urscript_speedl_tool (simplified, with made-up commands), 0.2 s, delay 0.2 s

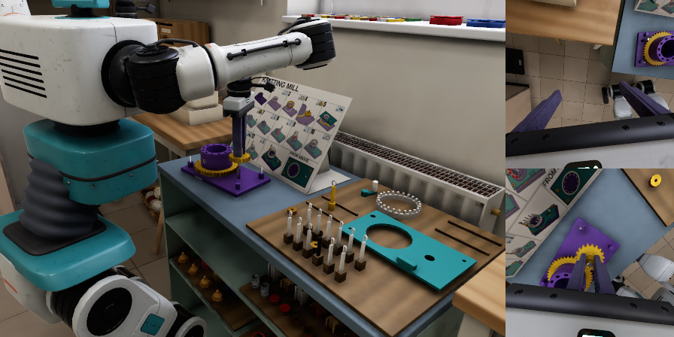R -33 409 1027, 0 100 -1, -32 -1 -95, 17. L -389 229 1255, 0 100 0, 79 0 -61, 128. Base. Camera 1236, 1 41 91, 100 -1 0

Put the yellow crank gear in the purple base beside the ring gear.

right: speedl(in_tool([0.000, -0.001, 0.008, 0.00, 0.00, 0.00]), a=5)
right: rq_move(243)
left: speedl(in_tool([0.000, 0.000, 0.000, 0.00, 0.00, 0.00]), a=5)
left: rq_move(0)
set_base([0.000, 0.000, 0.00])
